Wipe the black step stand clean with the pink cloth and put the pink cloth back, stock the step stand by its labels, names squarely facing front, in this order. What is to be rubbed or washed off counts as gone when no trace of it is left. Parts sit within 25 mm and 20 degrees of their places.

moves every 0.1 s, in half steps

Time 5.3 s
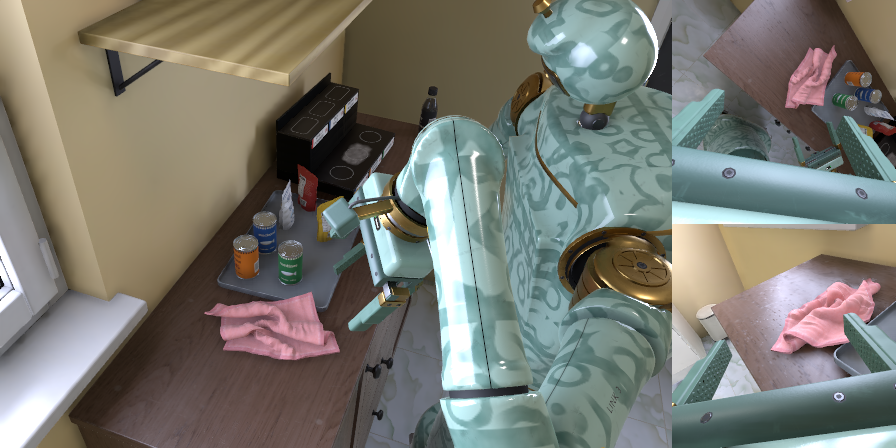C539 R522678421426523436435500576110e588679523 L510615365462590522481469593110e545611298

B505523508
B502512505
hold
hold
hold
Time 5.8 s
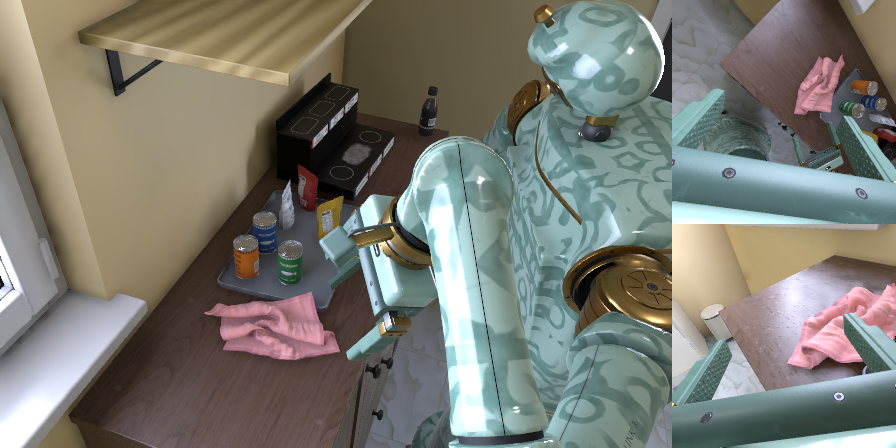C539 R521678414427523435433500575110e585679516 L510615358461590521479469593110e545611291

hold
hold
hold
hold
hold
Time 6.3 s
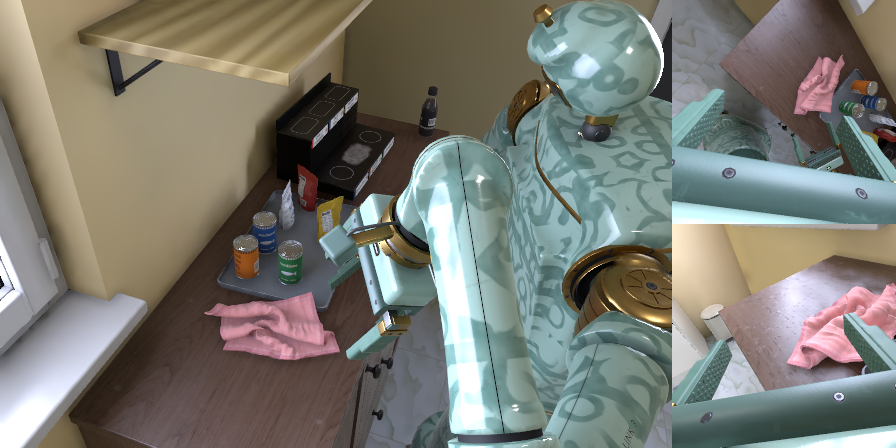C539 R520678414427523435433500575110e585679516 L510615358461590521479469593110e545611291

R498500500500500500466
R484502501503506495500
R466504503509512491500
R450508504512516486500
R438512506513520482500
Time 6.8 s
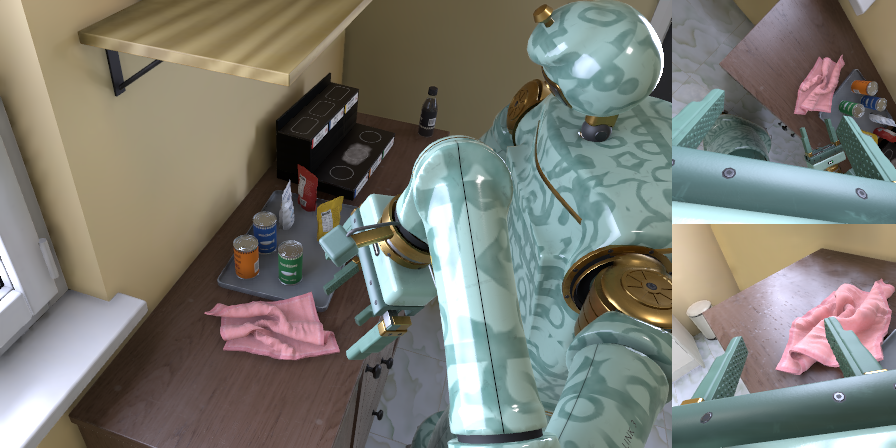C539 R514679415424531442439500579076e580680512 L510615357461590521479469593110e545611291

R434514506515522477500
R434514506515524477500
R436516506513524478500
R436518506513524478500
R438522506510524476500
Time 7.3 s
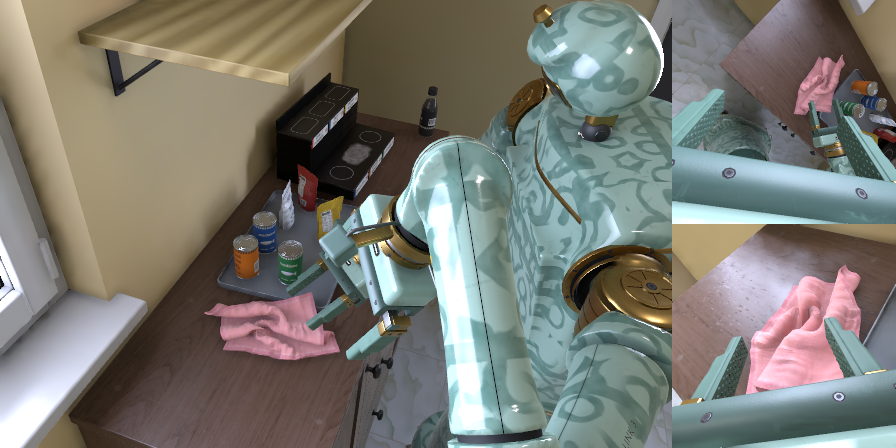C539 R495684416423553464457500590076e566681497 L510615357461590521479469593110e545610291

R442526505510522476500
R448532506508522476500e472498440
R457536507507520479500
R474536504506514485500
R490528504503510491500
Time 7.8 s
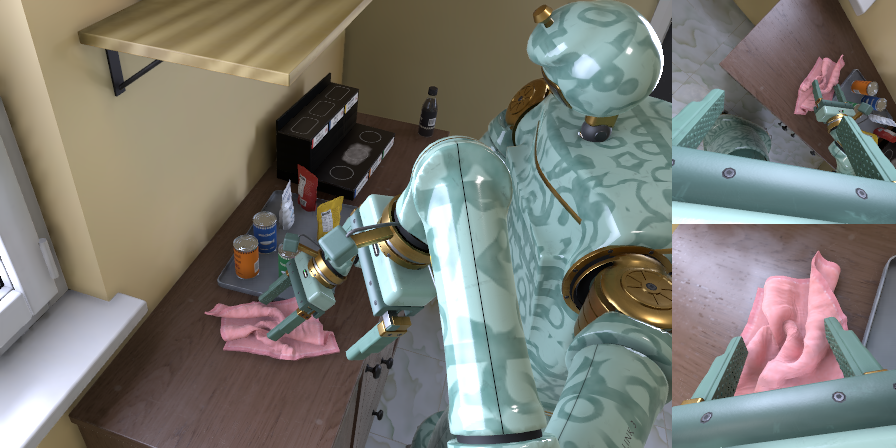C539 R482693417430569482474500597076e559680483 L510615357461590521479469593110e545611291

R500516502
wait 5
R500498500
hold
hold
hold
R502500500
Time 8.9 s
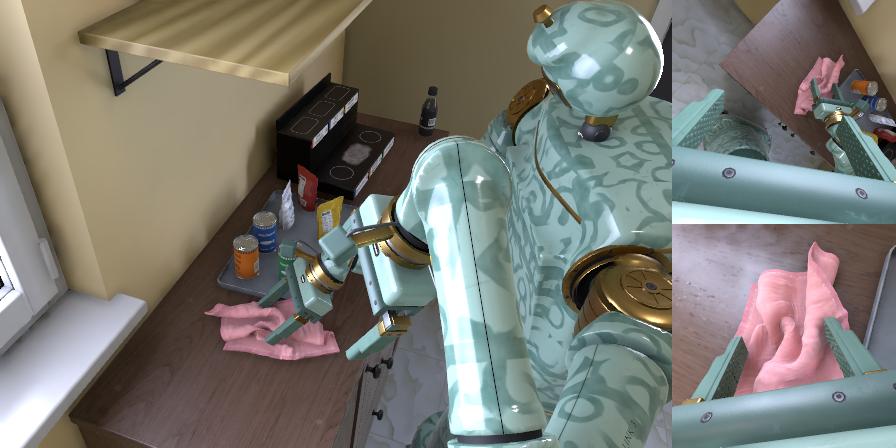C539 R482695418431570483477500597076e559680482 L510615357461590521479469593110e545611291

R502506500
R500510500
R500510502
R500510502
R502512500
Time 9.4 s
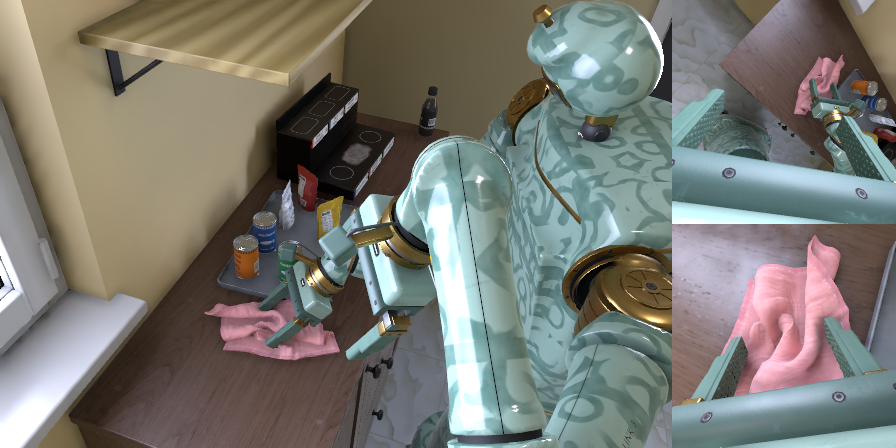C539 R482698417431570483477500597076e560681483 L510615357461590521479469593110e545611291

R502512500
R500498500500500500500
R500498500
R500500500
hold
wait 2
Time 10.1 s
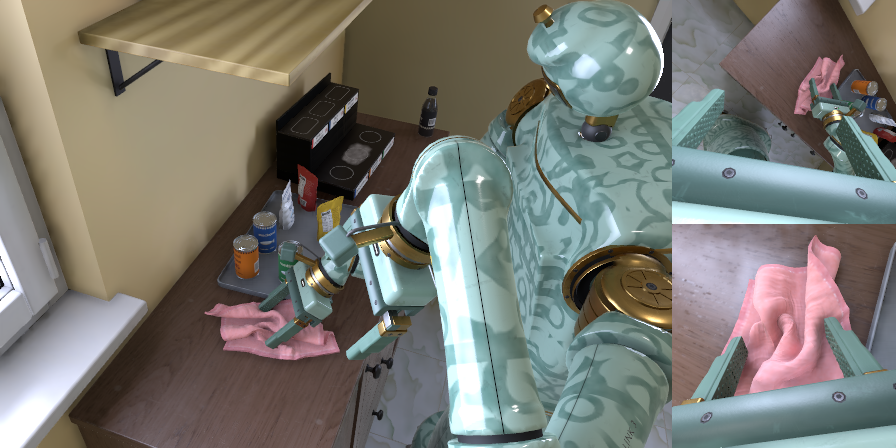C539 R482698417431570483477501597076e560681483 L510615357461590521479469593110e545611291

R502500500502500498490
R502502502502500498490
R500504502502500500490
R500504500500500500490
R500504500500500500490
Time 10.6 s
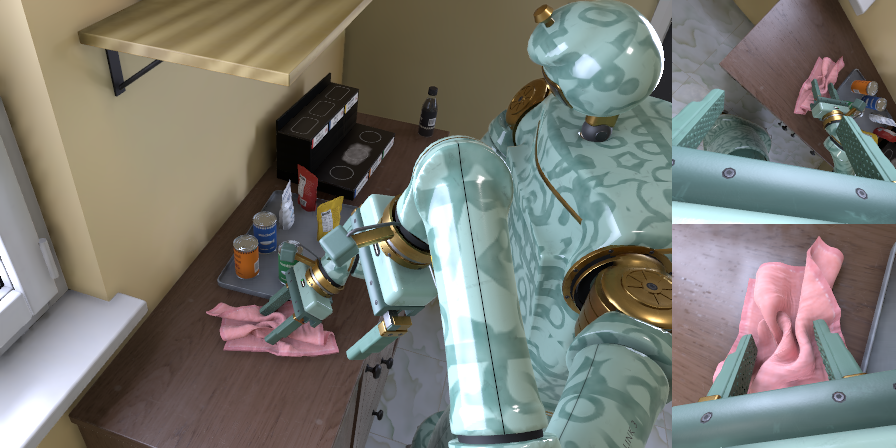C539 R482698417431570483477500597056e560680483 L510615357461590521479469593110e545611291

R500504502502500500490
R500504502502500500490
R500506502502500500490
R500506502502500500490
R500504502502500498490
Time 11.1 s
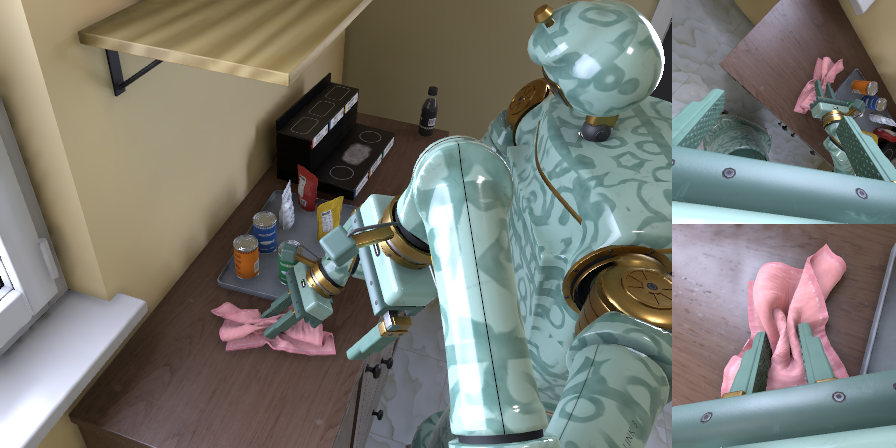C539 R482698417431570483477500597027e560681483 L510615357461590521479469593110e545611291

R500504502502500498490
R498506502500500500490
R500506502500500500490
R501504504502500500491
R500504502502500500493
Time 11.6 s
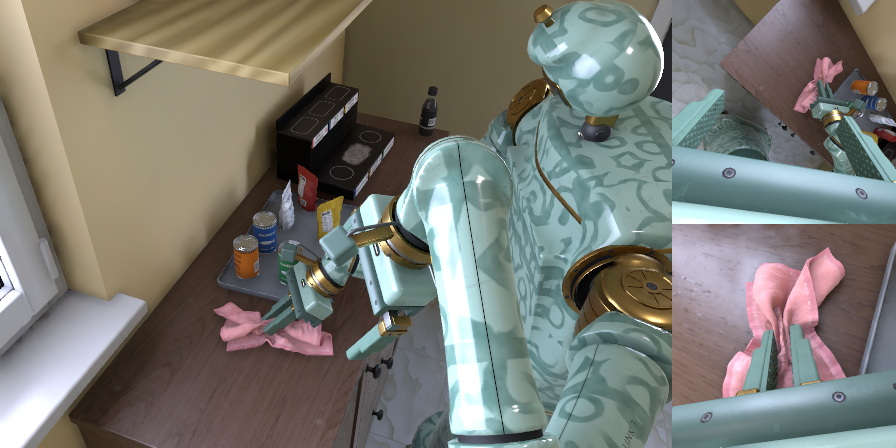C539 R482698417431570483476500597012e560681483 L510615357461590521479469593110e545611291

R500504502502500500493
R500506500500500498494
R500506500500500498494
R500504500502500500494
hold
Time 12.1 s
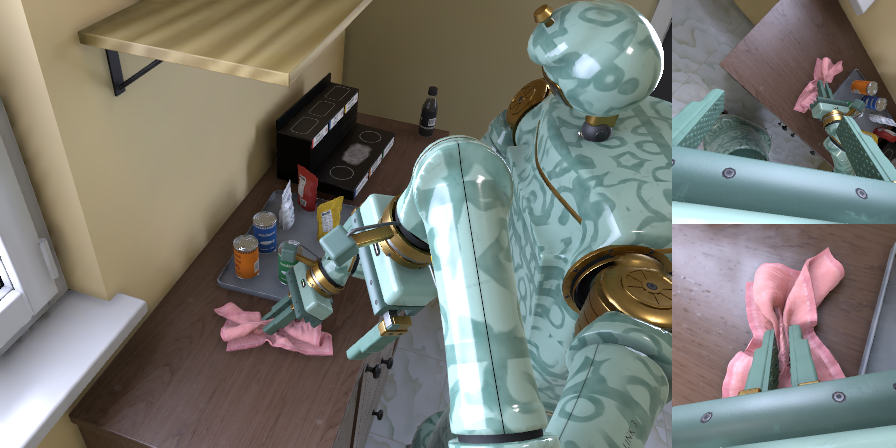C539 R482698417431570483476500597011e560680483 L510615357461590521479469593110e545611291

hold
R500476502500504498500
R500450502500510498500
R496420503496518503500
R497398507493524509500
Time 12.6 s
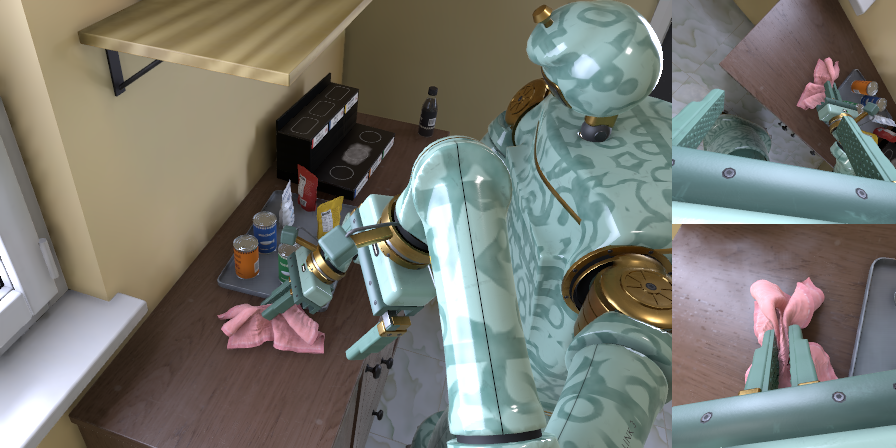C539 R482688418430570487483501599011e558680479 L510615357461590521479469593110e545611291

R498390514492526515500
R500390524491528518500
R500392536489528518500
R501396546488528516500
R502406562488528516500e497494468
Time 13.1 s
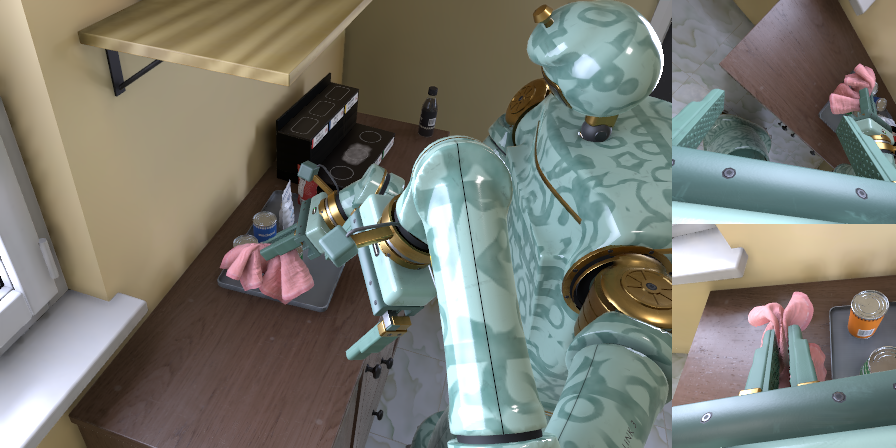C539 R482657428418558501509511599011e556678467 L510615357461590521479469593110e545611291

R504418576490528516500
R506434590492526515500
R506450602494526513500
R507466610496528511500
R510476612495528509500
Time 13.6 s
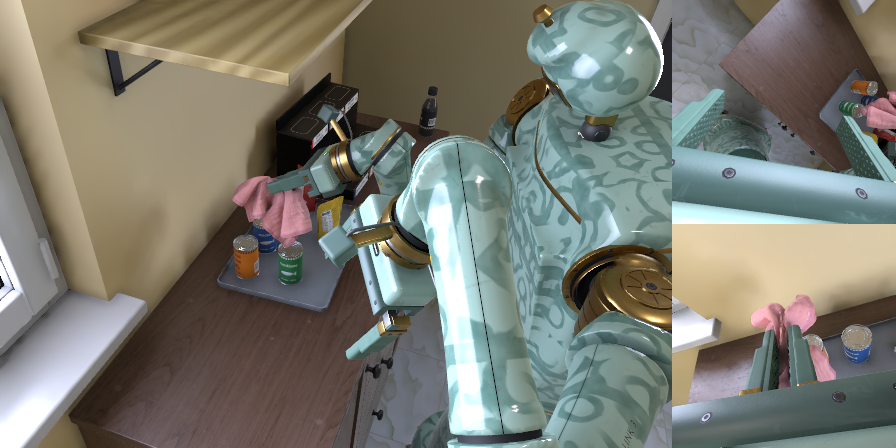C539 R483643451414549516528519594011e556678469 L510615357461590521479469593110e545611291

R514482613497528509500
R518484613499528506500
R522484612498528502500
R524484612500528500500
R530486611500528498500
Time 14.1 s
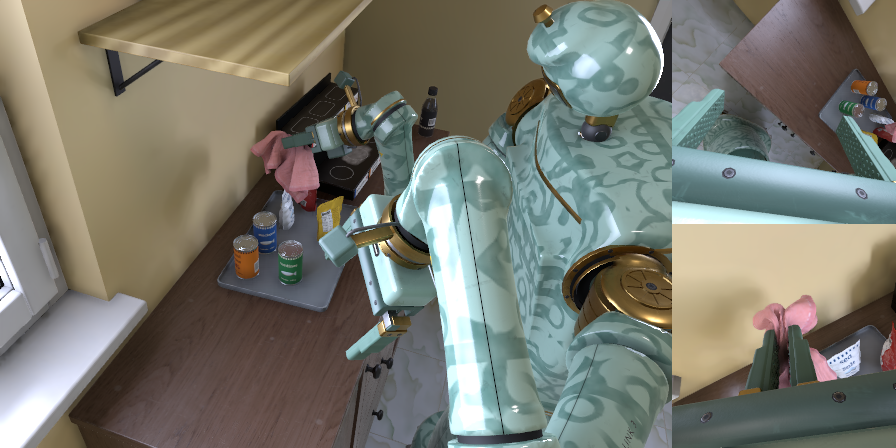C539 R488639481418546535549522584011e558680477 L510615357461590521479469593110e545611291

R534486610499528496500
R537486607499528492500
R541486607498528490500
R545488604498528488500
R549490604496530486500e466474487
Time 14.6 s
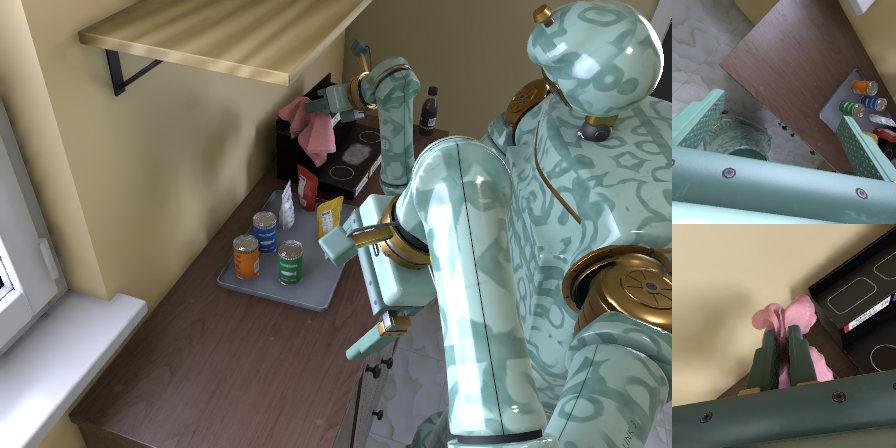C539 R500635513435553554571518568011e554677479 L510615357461590521479469593110e545611291

R551496601494528485500e462470478
R550510599493528483500e468472487
R549532593491528481500e487488510
R548554586489528480500e506504525
R542576570487528480500
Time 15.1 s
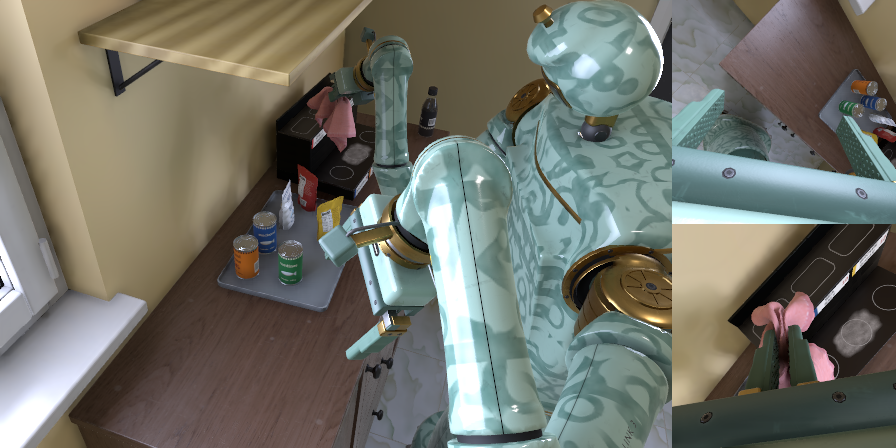C539 R513644538459567562588511547011e548672478 L510615358461590521479469593110e545611291

R533592554485528480500
R526602534483526480500
R520606521483520482500
R514608510485514484500
R511606504488508486500
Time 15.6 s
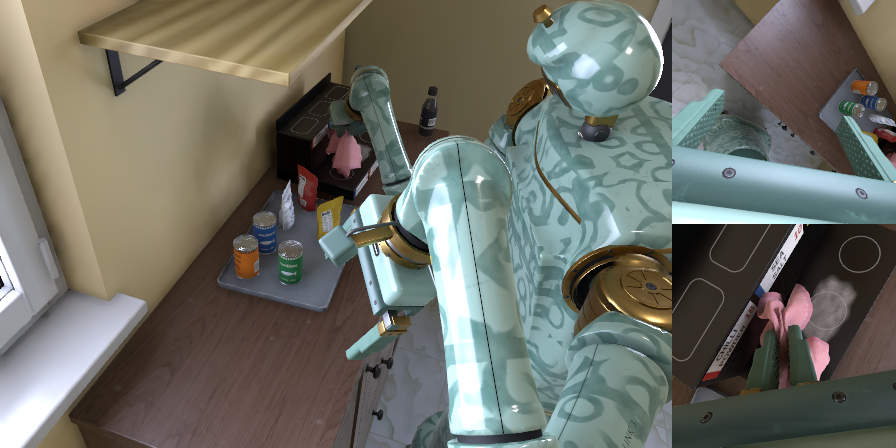C539 R518672545482581556596501529011e560681481 L510615357461590521479469593110e545611291

R506592501
R502574500
R502550498
R502530498
R502516500
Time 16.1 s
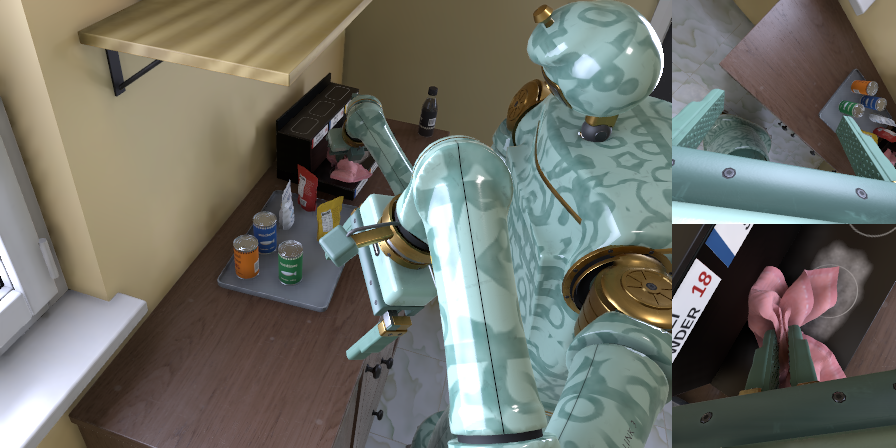C539 R518687545483582555596500529011e572687482 L510615357461590521479469593110e545611291

hold
hold
R503504504
R510504525
R520504551
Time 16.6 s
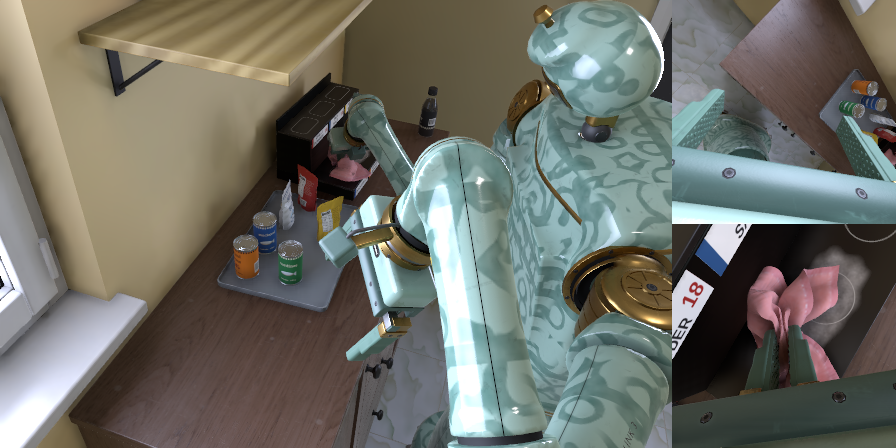C539 R519687547483582555596500529011e573687483 L510615357461590521479469593110e545611291

R532504574498500498500
R540504585
R542504588
R542504588
R542504574
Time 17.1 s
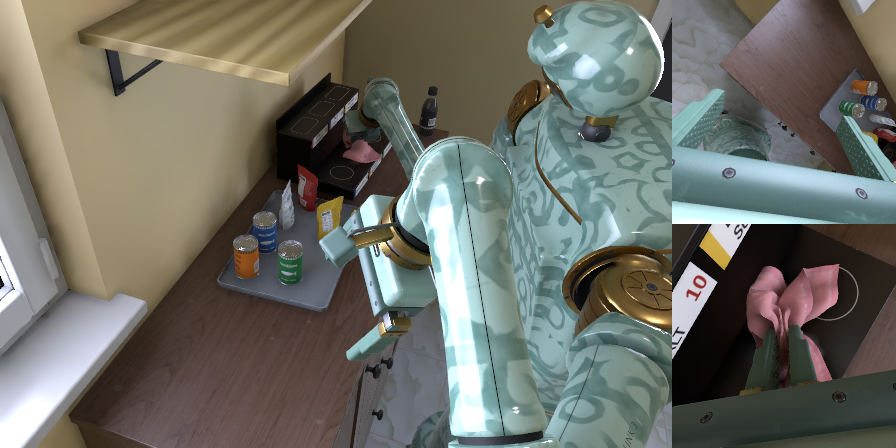C539 R529687570483582554596500530011e578686498 L510615357461590521479469593110e545611291

R541502554
R524502508
R502504461
R480504428
R466502414
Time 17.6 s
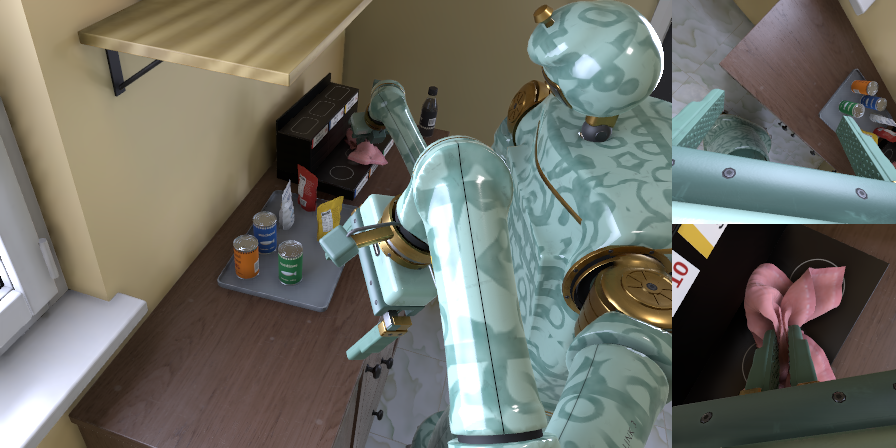C539 R531687564483582555596500529011e580687496 L510615357461590521479469593110e545611291

R459504409
R458504412
R469502420
R483504434
R509504478
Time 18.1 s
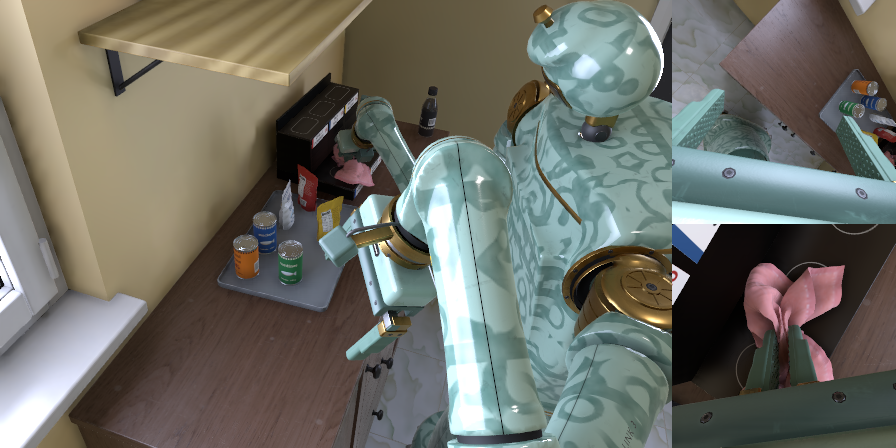C539 R523688544483582555596500529011e576689481 L510615357461590521479469593110e545611291

R531504528
R543504564
R545504582
R545504590
R543504590
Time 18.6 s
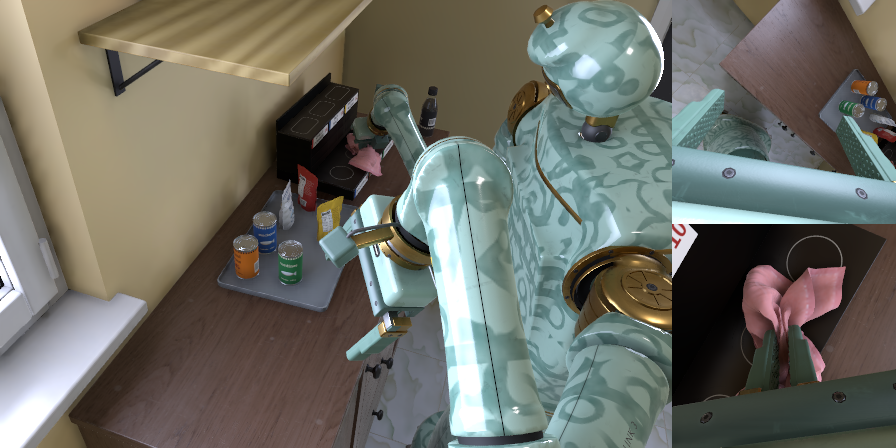C539 R533688560483582554596500530011e581689491 L510615357461590521479469593110e545611291

R543504576
R541504554
R523504506
R499504458
R476504427
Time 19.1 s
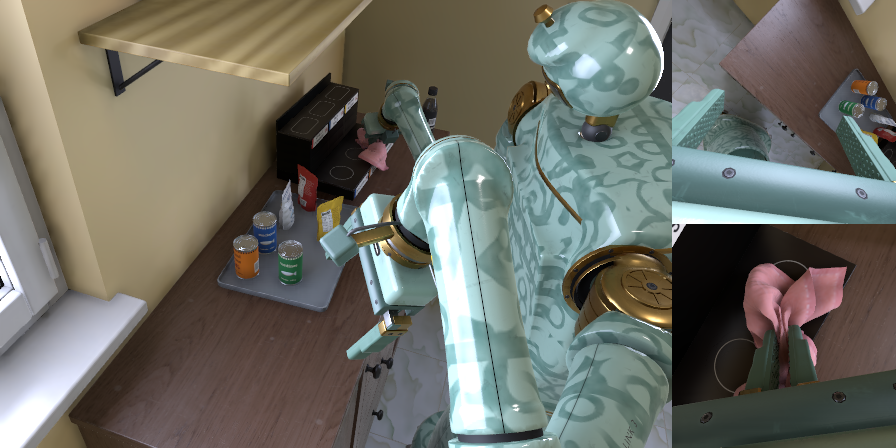C539 R540688567483582555596500529011e585689495 L510615358461590521479469593110e545611291

R464504415
R457504410
R457504408
R457504410
R457504410
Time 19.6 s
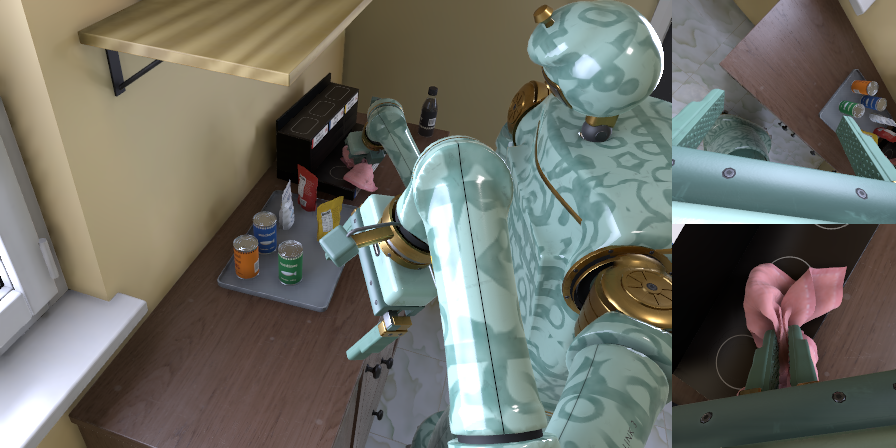C539 R528688541483582555596500529011e580690480 L510615357461590521479469593110e545611291

R461504419
R469504432
R481504458
hold
R498504498
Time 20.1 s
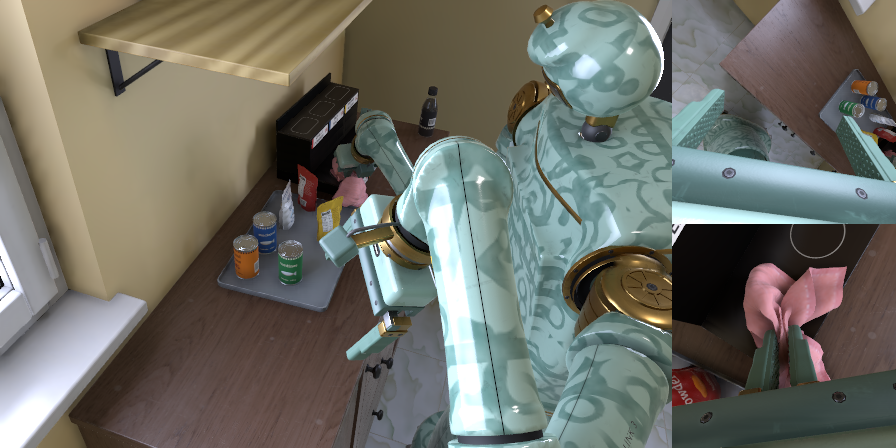C539 R523688530483582555596500529011e578690471 L510615357461590521479469593110e545611291

hold
R500498500500500500500
R500478500500498498500
R498454500500494498500
R496424499505486503500
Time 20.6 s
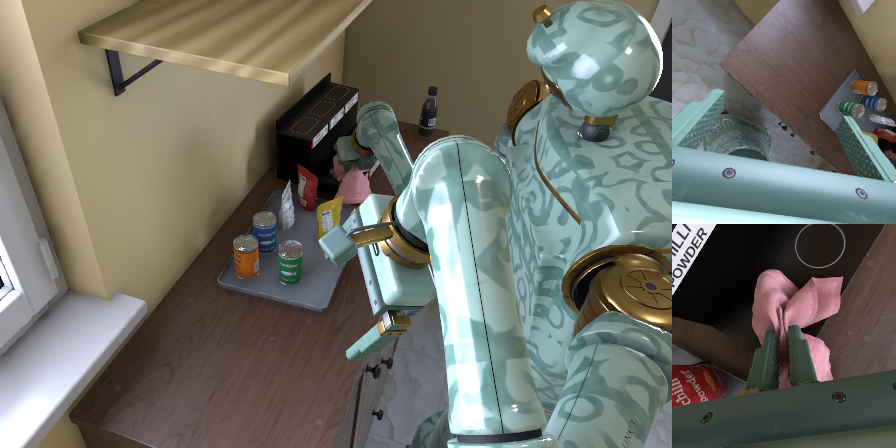C539 R522681530481582554594500533011e574688470 L510615357461590521479469593110e545611291

R494402499507480507500
R493392497509478509500
R489390494511478508500
R484392486512478510500
R480394477510476511500e421434474
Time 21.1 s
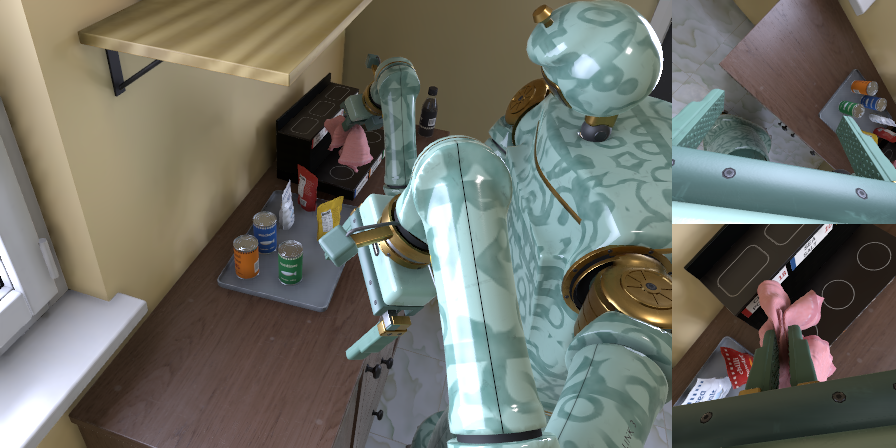C539 R519652527463574555586504552011e555677468 L510615358461590521479469593110e545611291

R474402462510476511500e432432464
R465412447508476511500
R454434430508476511500
R446458417506476511500
R443484408504476510500
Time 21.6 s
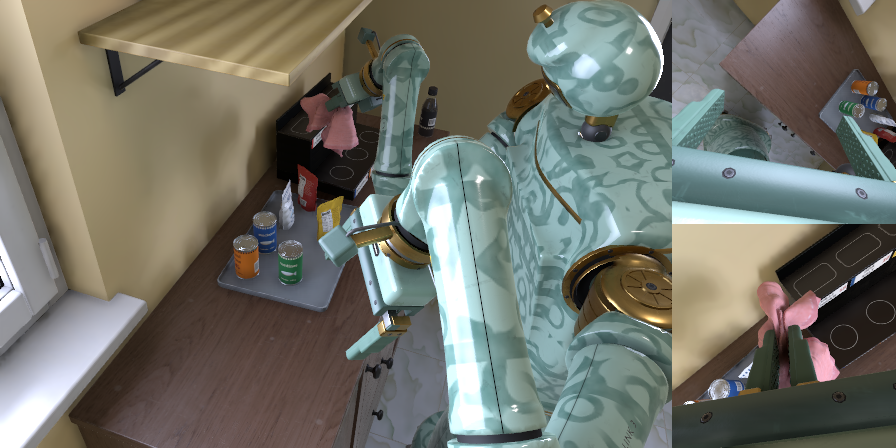C539 R508634510445566550572508569010e544664457 L510615357461590521479469593110e545611291

R442502404501474508500
R446514403499474508500
R450518401499474508500e535532490
R453520398499476506500e532530499
R457522397498476502500e527524502
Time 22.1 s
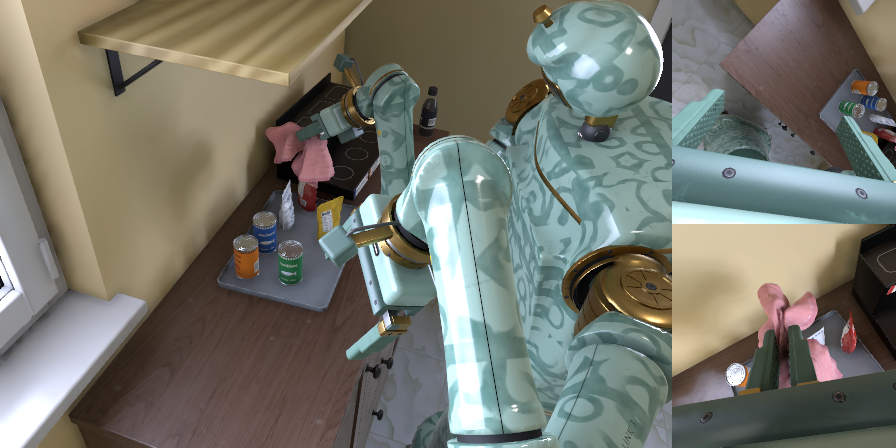C539 R494638483431562538555510583010e552671452 L510615358461590521479469593110e545611291

R461522397498474502500e519518507
R465522396500474502500e515514506
R471522393500474500500e512510496
R474520391500474498500e504504501
R478522390499474496500e502500502
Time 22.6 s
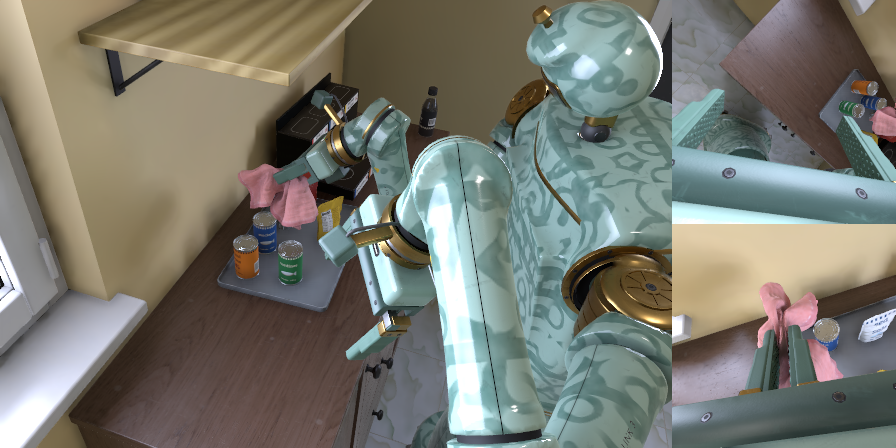C539 R485643454425562523536509593010e555674452 L510615357461590521479469593110e545611291

R483526391499474496500
R487538395501474494500
R489550403503474493500
R490568412503474493500
R492582426503476493500
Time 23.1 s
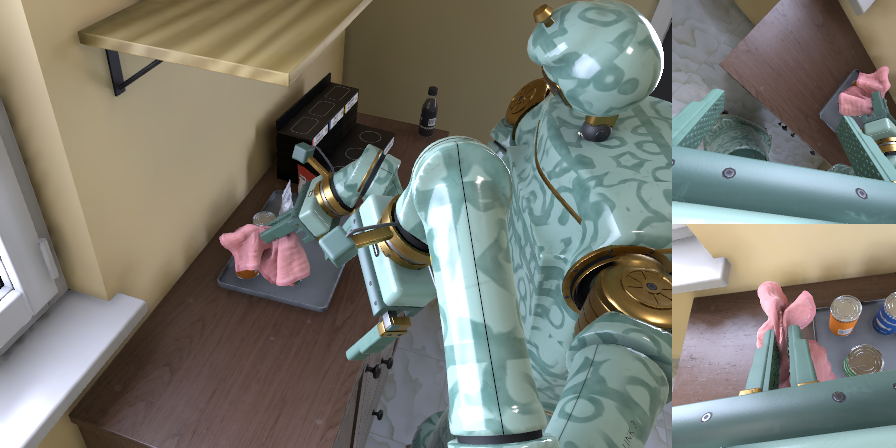C539 R482655428425565508515505599010e556675453 L510615357461590521479469593110e545610291

R495594442503476491500
R497602456503476491500
R499608470504482489500
R501612482504488489500
R503606491
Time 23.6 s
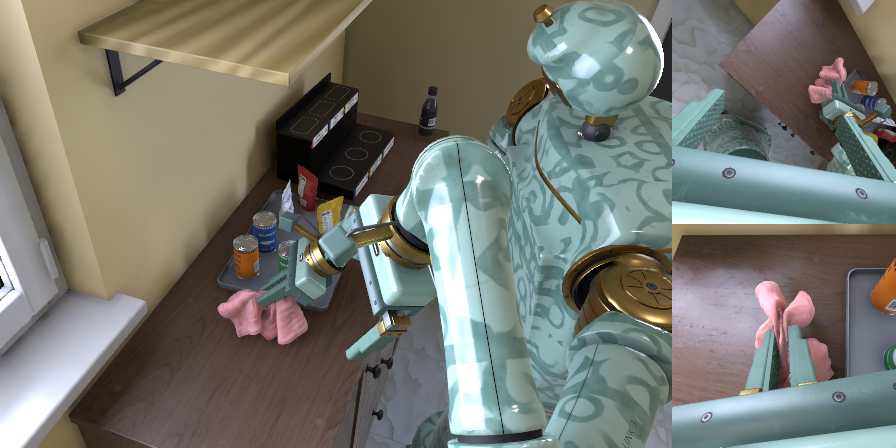C539 R481683418429571501501500600010e559680465 L510615357461590521479469593110e545611291

R502594498
R502568502500498498500
R502544502
R502522500
hold
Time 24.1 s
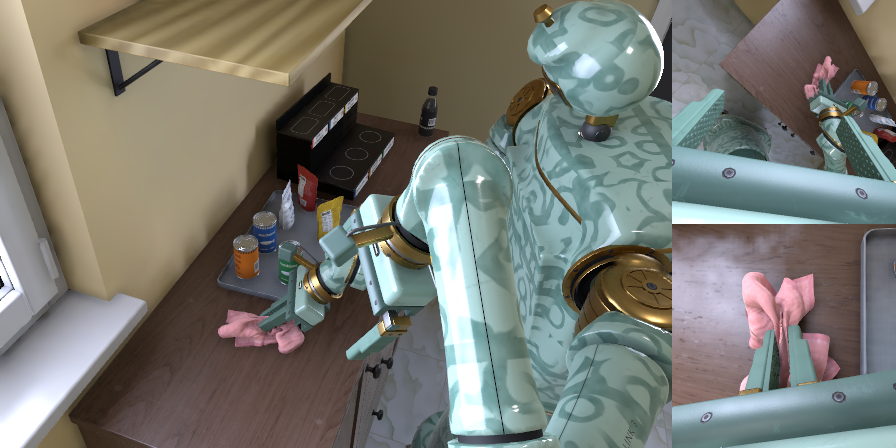C539 R481695418430571500500500600010e561682471 L510615357461590521479469593110e545611291

hold
hold
R504498501500498500540
R506496501500498500540
R506494501500500500540
R506490501500500500540
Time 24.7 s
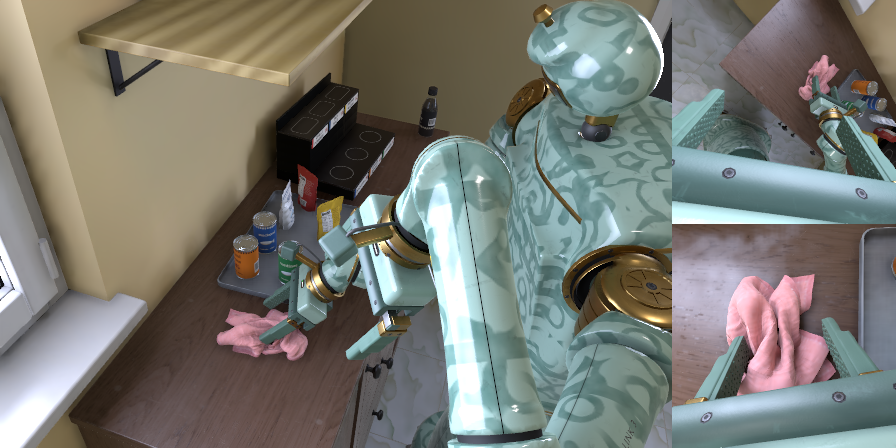C539 R482695418430571500499500600072e562682472 L510615357461590521479469593110e545611291

R512484500500500500528
R520474499
R534454499
R546434499
R548422498
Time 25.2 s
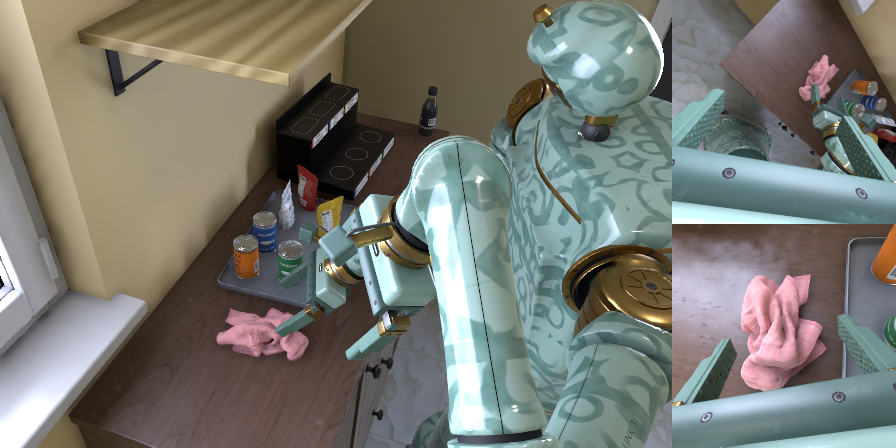C539 R489685418430571499499500600100e565684467 L510615357461590521479469593110e545611291

R542418499
R529430502
R516450501e498492462
R508474501e493494483
R502490500
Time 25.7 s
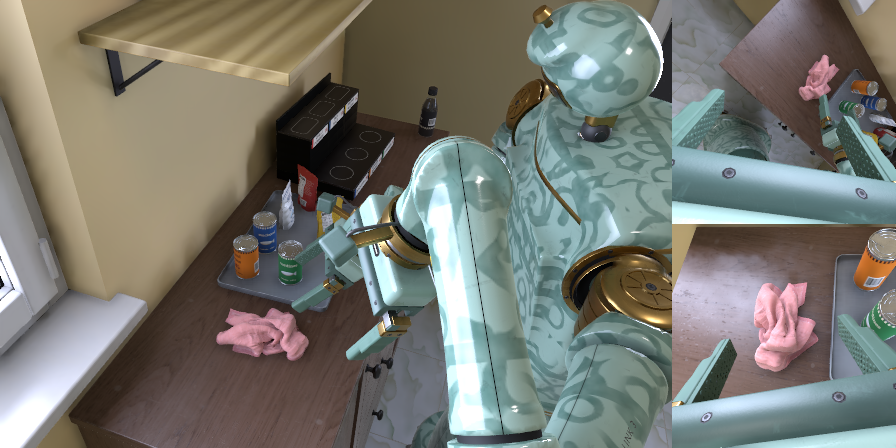C539 R496670418430571500500500600100e567683456 L510615357461590521479469593110e545611291

hold
hold
R495502519500508498471
R488504538501516496500e492496503
R480504554501526494500e486494504
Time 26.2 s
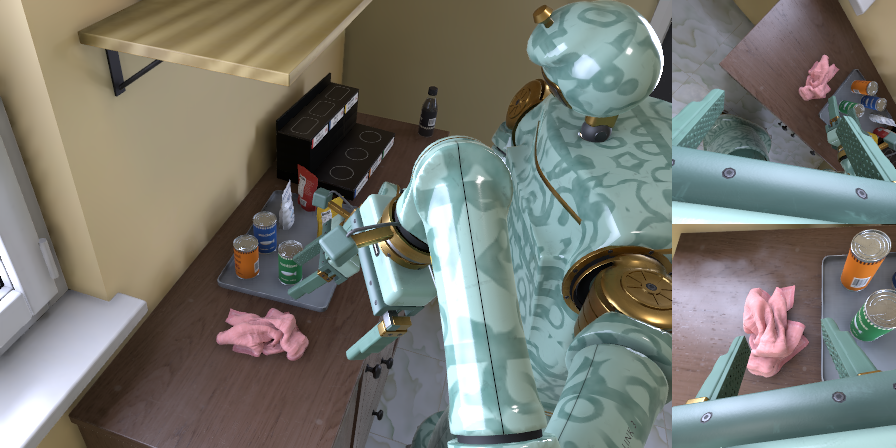C539 R494670424431573506508500600071e566683456 L510615357461590521479469593110e545611291

R478504562499534492500e489492496
R476504567499536492500e489490492
R478504568499536492500e483490497
R478504568497538492500e481488497
R478504566497538492500
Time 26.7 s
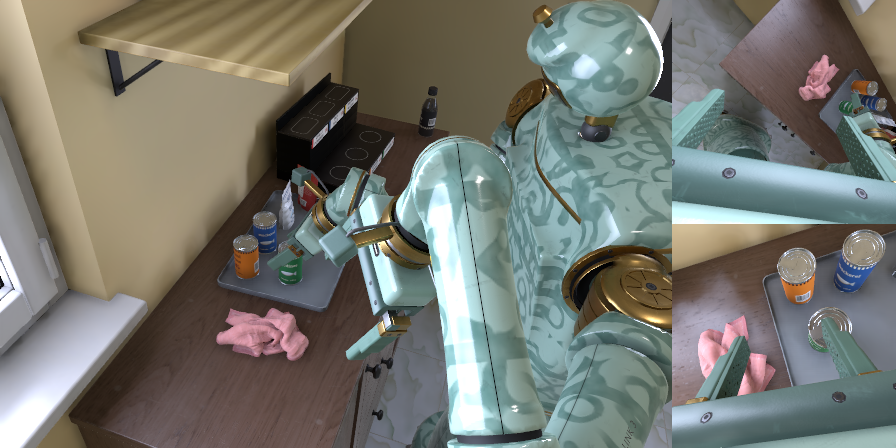C539 R488671440442578524538500593071e562680456 L510615357461590521479469593110e545611291

R478504564497536492500
R480504564497536494500
R478504564497536494500
R478504566495536495500
R480504564495536495500
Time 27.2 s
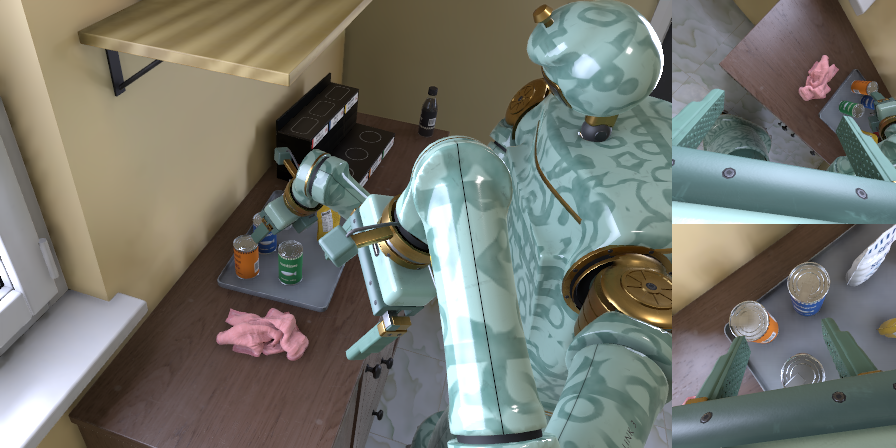C539 R482673458458582538567500574071e556675454 L510615357461590521479469593110e545611291

R482504564495536495500
R479504562495536495500
R479502560493536495500
R484502549495528497500
R489502534498520498500
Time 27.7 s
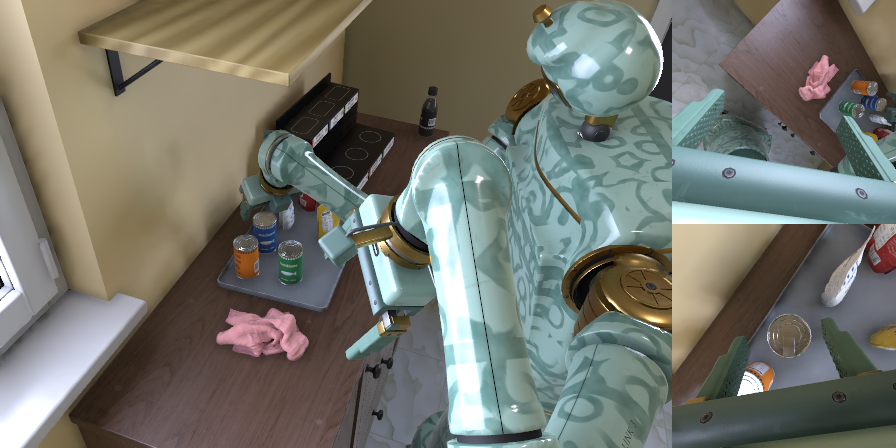C539 R476675474476586544587499549071e548669455 L510615357461590521479469593110e545611291

R495500519
hold
R500498500500500502500
hold
R502502500500500500497
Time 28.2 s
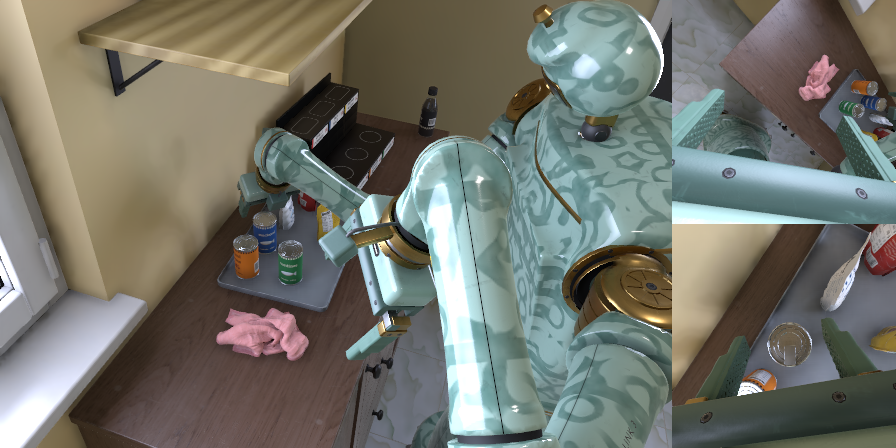C539 R475675476478586545589500545071e547668456 L510615357461590521479469593110e545611291

R502522500500504500500
R502542498498508500500
R502550498498508500500
R504546499500506500500
R502538502500506502500
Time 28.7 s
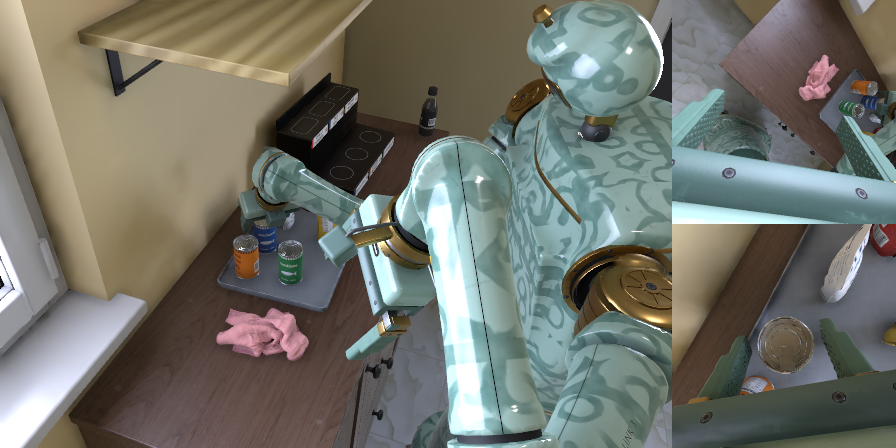C539 R476686476480587546592500540068e550671458 L510615357461590521479469593110e545611291

R502532500
R502528500498504500500
R502524500
R502514500
hold
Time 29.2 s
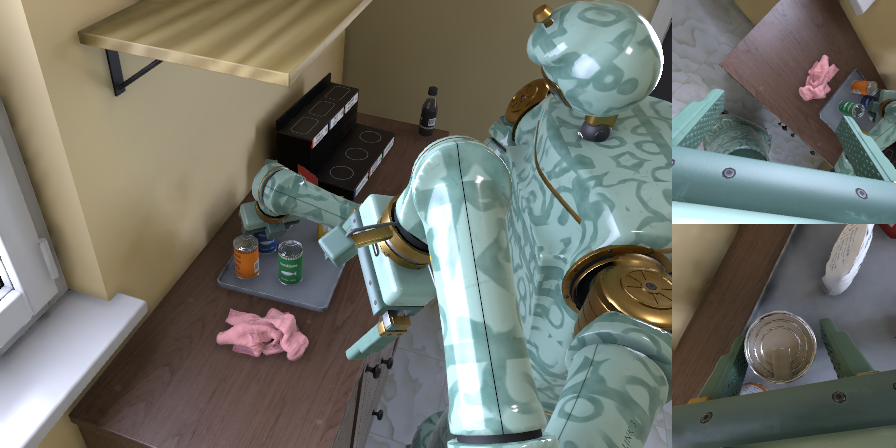C539 R476692476481587546593500537068e551673460 L510615357461590521479469593110e545611291

hold
R500498500500500500460
R500500500500500500460
R500500500500500500460
R502500500500500500490
R500496500500500500490
R500474500502496500490
